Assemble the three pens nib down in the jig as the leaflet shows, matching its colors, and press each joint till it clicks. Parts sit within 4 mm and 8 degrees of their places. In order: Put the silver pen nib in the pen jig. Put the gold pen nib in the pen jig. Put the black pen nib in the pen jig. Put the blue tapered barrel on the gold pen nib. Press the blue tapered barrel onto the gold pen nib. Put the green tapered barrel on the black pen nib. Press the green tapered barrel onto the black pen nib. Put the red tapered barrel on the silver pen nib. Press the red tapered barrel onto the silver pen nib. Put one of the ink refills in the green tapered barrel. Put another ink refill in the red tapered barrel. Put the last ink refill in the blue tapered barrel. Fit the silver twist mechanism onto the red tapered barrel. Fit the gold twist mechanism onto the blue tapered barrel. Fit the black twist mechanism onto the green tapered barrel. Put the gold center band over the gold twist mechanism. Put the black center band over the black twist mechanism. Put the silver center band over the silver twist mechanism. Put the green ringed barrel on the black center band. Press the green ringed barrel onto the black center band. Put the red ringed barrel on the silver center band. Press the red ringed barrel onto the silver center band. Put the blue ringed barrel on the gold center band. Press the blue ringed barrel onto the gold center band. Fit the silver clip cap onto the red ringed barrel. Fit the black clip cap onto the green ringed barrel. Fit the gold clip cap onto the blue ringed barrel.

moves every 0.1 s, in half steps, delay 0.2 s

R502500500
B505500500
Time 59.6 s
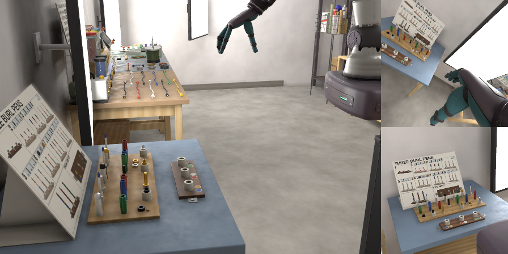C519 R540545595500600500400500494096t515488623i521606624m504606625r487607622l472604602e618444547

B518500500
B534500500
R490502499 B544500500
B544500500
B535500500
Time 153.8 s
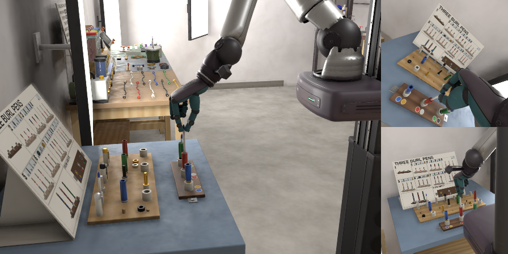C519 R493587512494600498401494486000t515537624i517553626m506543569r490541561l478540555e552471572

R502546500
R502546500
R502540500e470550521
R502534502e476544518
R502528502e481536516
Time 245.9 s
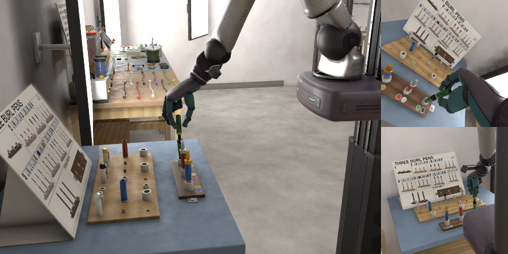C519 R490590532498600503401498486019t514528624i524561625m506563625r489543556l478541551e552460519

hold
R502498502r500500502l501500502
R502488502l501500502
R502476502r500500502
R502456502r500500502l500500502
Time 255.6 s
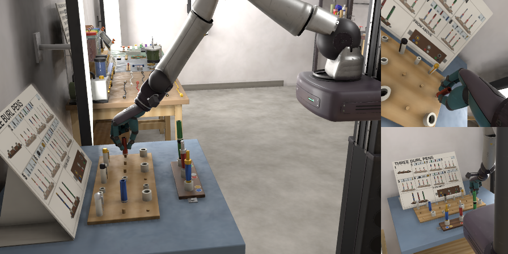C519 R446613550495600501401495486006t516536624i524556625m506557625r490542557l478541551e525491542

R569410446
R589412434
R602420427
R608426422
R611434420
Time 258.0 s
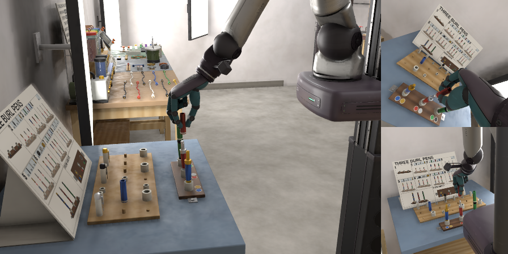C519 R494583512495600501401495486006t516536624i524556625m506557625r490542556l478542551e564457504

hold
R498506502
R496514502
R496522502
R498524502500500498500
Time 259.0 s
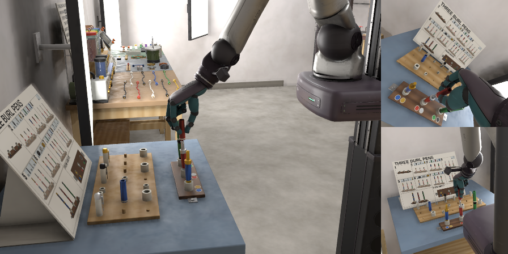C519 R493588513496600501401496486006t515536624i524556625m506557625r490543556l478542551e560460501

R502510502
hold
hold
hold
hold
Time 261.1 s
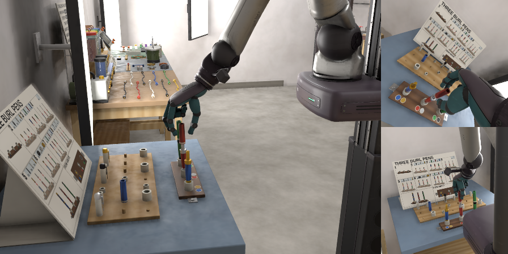C519 R493587512496600501401496486029t515525624i524569625m506569626r490540565l478539559e560461500

R525460506
R531478505
R529490505
hold
hold
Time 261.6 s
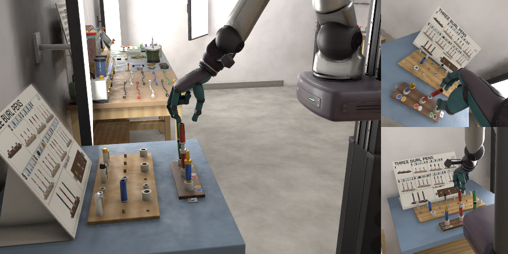C519 R496579513496600501401496486029t515525624i524569625m506569626r490540566l479539560e569453507

hold
hold
R504504502
R504510502e492506495
R504516502e487510489
R504518502e483512485
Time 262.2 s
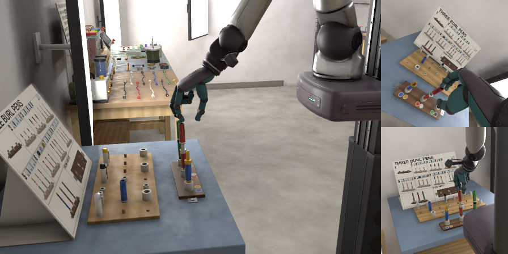C519 R498579513496600501401496486029t515525624i524569625m506569626r490540566l479539560e570453507

R506520503e482514481
R508522503
R508528505
R508528503
R508528505e481526464
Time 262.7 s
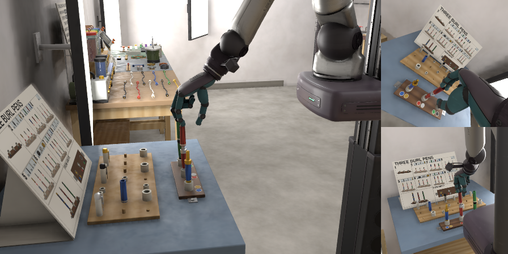C519 R498582513495600501401496486029t515525624i524568625m506568625r490540566l479539560e568455504

R508528505
R506524503
R506518503m500502501
hold
R506516503i500502501
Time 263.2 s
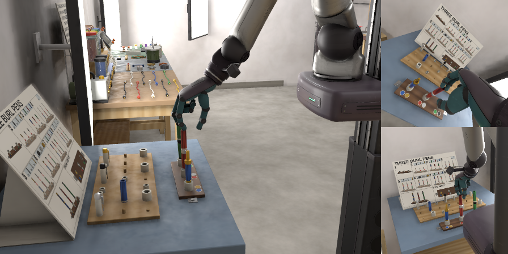C519 R499585513494600501401494486028t515525624i524567625m506567625r490540566l479539560e565458499

Rm500503501
hold
Ri500503502m500504502
hold
R504514504502500496500i501503502
R504506504
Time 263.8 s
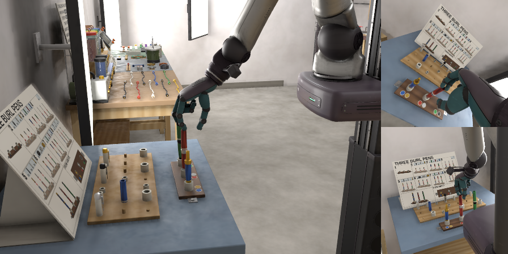C519 R499585513494600500401494486028t515525624i523568625m506567625r490540566l479539560e565459499

R504494504
R502476502
R496458496
R476454480i500499499m500499499
R454462462i499498499m500498499
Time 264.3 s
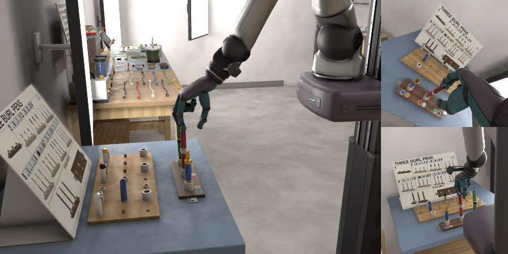C519 R499584513495600501401495486031t515525624i524570627m506571626r490540566l479539560e567457500

R428484440
R409502424
R398520415
R394530411
R394540411
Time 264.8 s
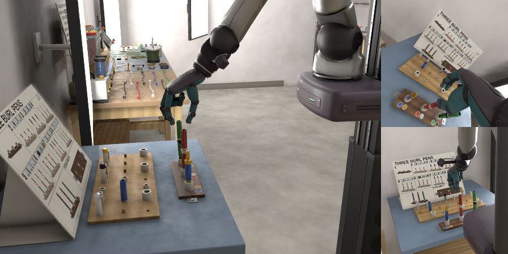C519 R490579505496600501401496486029t515525624i523569626m506569626r490540566l479539560e567456503

R394548413
R398558417
R405568420498500502500
R420578435
R439584449
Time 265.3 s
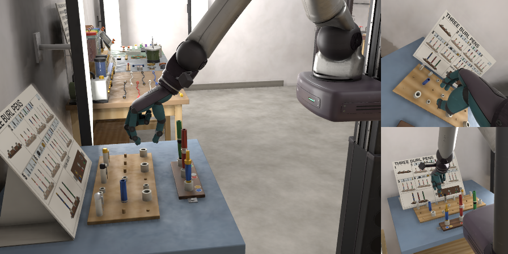C519 R468587488496600501401496486029t515525624i523569626m506569626r490540566l479539560e552467498

R461592469
R481594486
R494586497
R500570500e493572444
R502552502500500502500e498554458
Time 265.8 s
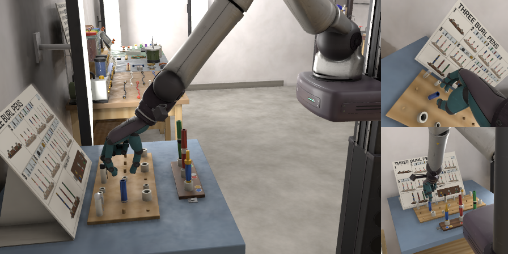C519 R456604478496600501401496486029t515525624i523569626m506569626r490540566l479539560e541484489

R502538504e499542468
R502524502e500530478
R502514502e501520486
Re501512492
hold
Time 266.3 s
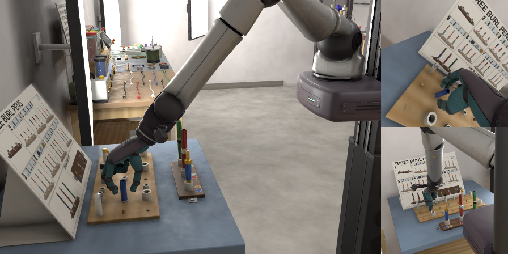C519 R456615478495600501401495486029t515525624i523569626m506569626r490540566l479539560e540495481

hold
hold
hold
Rt500505500i500493500m500495500
R500498502
Ri500493500m500495500
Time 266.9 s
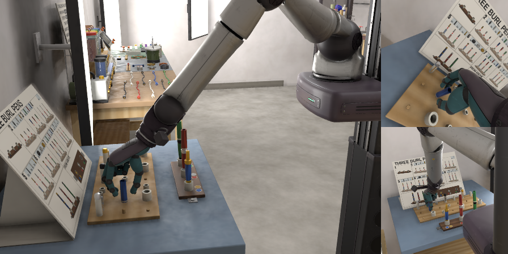C519 R456616478495600501401495486029t515525624i523569626m506569626r490540566l479539560e541496480

Rt500504500i500493499m500494500
Rt500504500i500493500m500495500
Rt500504500i500494500m500494500
Rt500504500i500494500m500494500
Rt500499500i500500499m500494500
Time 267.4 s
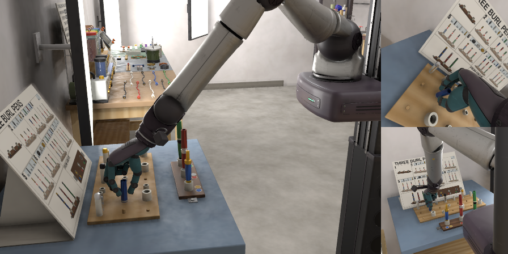C519 R456616478495600501401495486015t515531624i523559626m506562626r490540566l479539560e540496480

Rt500505498i499496498m500498498
Rt501512496i498493497m500496497r500500498l500500498
Rt501515495i499492497m500495496r500500497
Rt501514496i499493498l501500497
Rr500500497
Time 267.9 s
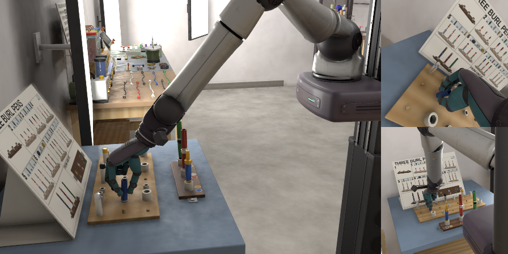C519 R456615478495600501401495486010t515532624i524556625m506557626r490540566l479539560e540496480

Rm499493497r500500497l501500498
Ri498493498r500500497l500500498
Rt501513496r500500497l500500498
Rt501513496r500500497l500500498
Rt501514495i498493497m500491496l500501498
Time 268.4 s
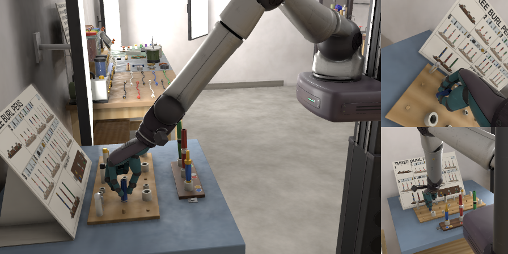C519 R456616478495600501401495486007t515534624i524554625m506558625r490540562l479540556e540496480

Rt501515495r500501497l500501498
Rl500501498
Rm499490496l500501498
R502494502t502516495r500501499
R502486502i498493497m499490495l500501499
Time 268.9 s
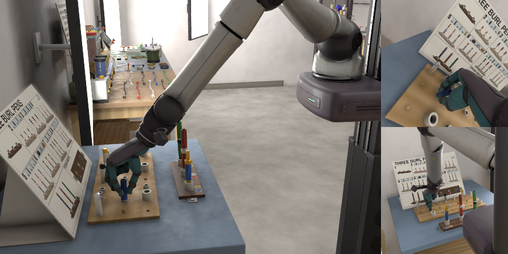C519 R456616478495600501401495486006t515535624i524553625m507558625r490540558l479541552e540496480

R502472504t502517494r499502499
R504456504m500490495
R515434509
R533414515t501517494i498492497r500501499
R558400525
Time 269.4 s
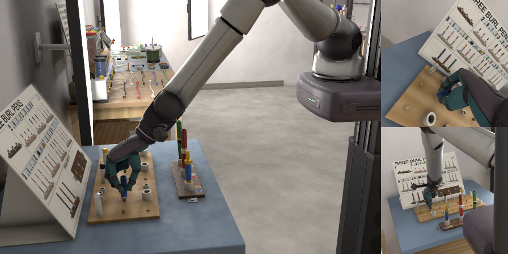C519 R456612478495600501401495486006t516535624i524553625m506557625r490542556l478542551e541493482

R581398533e571398526
R596402540e582400523
R607412547e588406522
R613420550e594414522
R619430552e598422521
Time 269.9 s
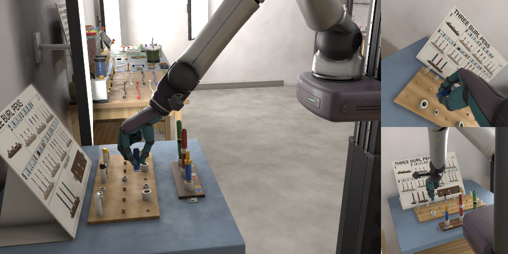C519 R465596482495600501401495486006t516535624i524553625m507558625r490543556l478542551e552476486

R617446550e594436520
R609464549e581452513
R588484538e560472501
R559502529e533492489
R534510517i498493498m499489495e515504485
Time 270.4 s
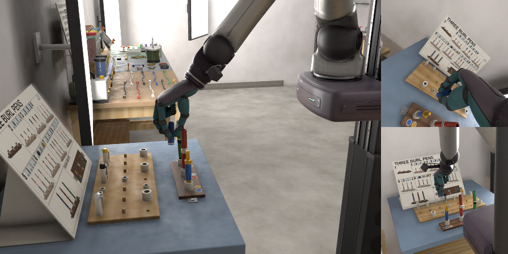C519 R488582491494600501401495486006t516535624i524553625m507558625r490543556l478542551e570461489

R515510509e503508488
R506506503e499506492
Re500502496
hold
hold
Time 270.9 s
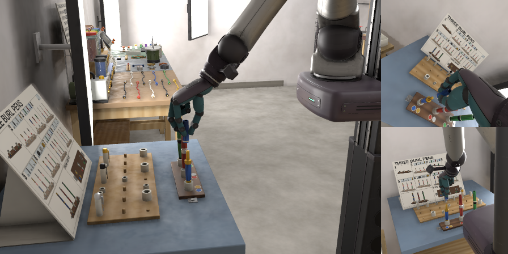C519 R496582495495600501401495486006t516535624i524553626m507558625r490543556l478542551e575461487

R506506501498500500500
R508514501496500500500
R508522499
R506524499496500500500
R504522500
R502520502
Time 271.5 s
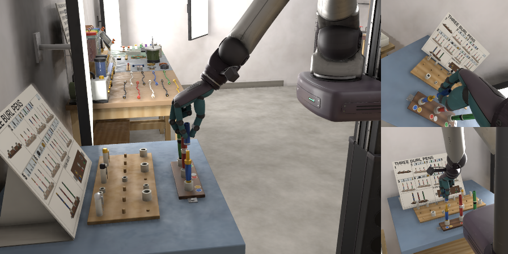C519 R496584494495600500401495486006t516535624i524553626m507558625r490543556l478542551e574463485

R502516502
R502514502
R502512502e490508495
R502510502e492506499
Re494504501
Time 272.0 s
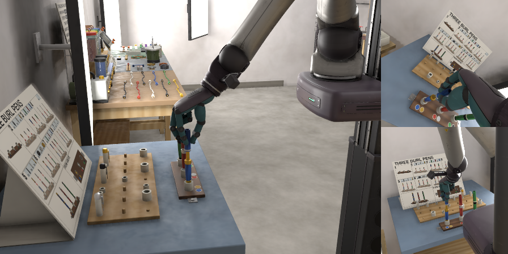C519 R497588494495600499401495486006t516535624i524553626m507558625r490543556l478542551e572467481

hold
hold
hold
Rt500509497i499497498m499494497
Rt500499500i500499500m500499500
Rt500498500i500502500m500502500
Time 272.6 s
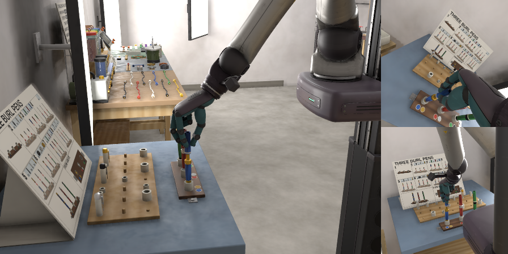C519 R497590494495600499401495486006t516535624i524553626m507558625r490543556l478542551e571467480

Rt500496500i500504500m501504500
Rt500491500i501517501m500511500r500499502l500499501
Rt500490500i500513499m500511499r500498506l501497503
Rt500495500i500511499m500507499r500499504l500499504
Ri499503499m500501500r500499503l500499503
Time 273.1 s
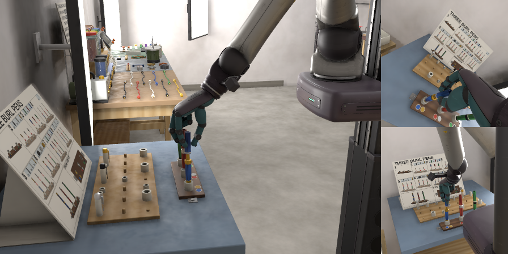C519 R497590494495600499401495486016t516530624i524558626m507562626r490542556l478542551e571467480

Rr500499505l500499505
Rr500499505
R502492502l501500504
R502482502r500500502l501500502
R502464502
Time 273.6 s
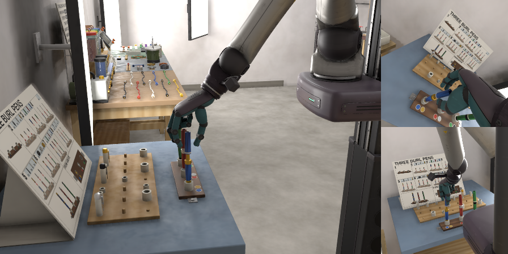C519 R497590494495600499401495486029t516525624i523569625m507568625r490540564l478539557e571467480

R502444502
R506438503
R517446507
R527462510
R533480511
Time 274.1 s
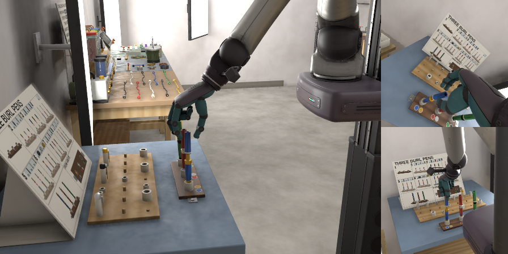C519 R497583494495600499401495486029t516525624i523569625m507568626r490540566l479539559e575461487

R531490509
hold
R510498505
hold
hold
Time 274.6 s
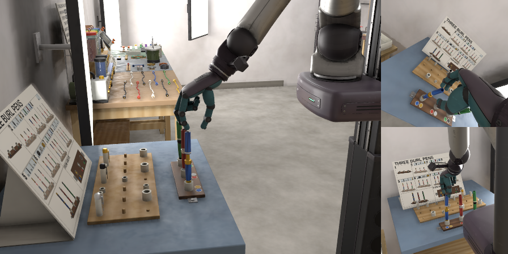C519 R502578495495600499401495486029t516525624i523569625m507568626r490540566l479539559e581457491

R505504506
R507510507
R507516507
R504518504
R502520500
R502522498
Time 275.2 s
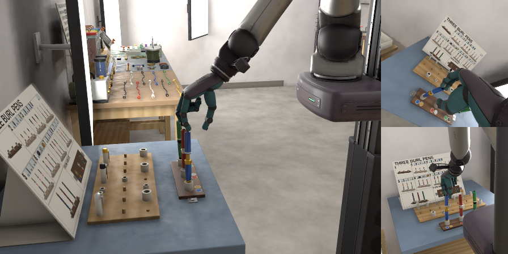C519 R502580496495600499401495486029t516525624i523569625m507568626r490540566l479539559e580458489

R502526496
R502530496
R502528496
R504528498i501501501
Ri501502501
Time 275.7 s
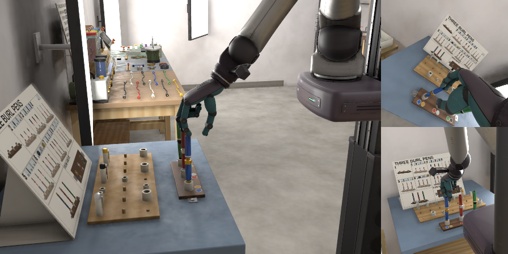C519 R502583495494600498401494486028t516525624i523567625m506568625r490540566l479539559e578461484

R502518500m500502500
hold
R504516502502500496500i501504502m499503501
hold
hold
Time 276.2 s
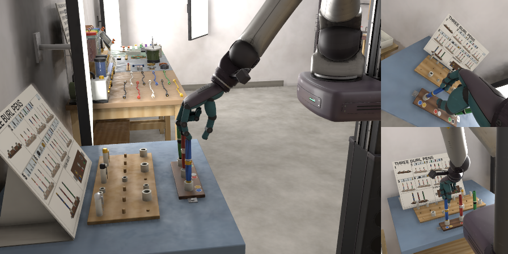C519 R502585494493600498401493486027t516525624i524566624m506567624r490540566l479539559e578464481

Ri501505501
Rm500501501
R505514506
R505504506m501501501
R502490504m501500501
